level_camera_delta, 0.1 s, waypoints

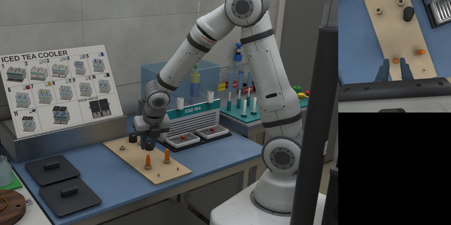R -59 589 1253, -14 92 36, 94 1 35, 24. Camera 691, 1 35 94, 100 -2 0

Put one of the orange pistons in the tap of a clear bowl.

R500506500
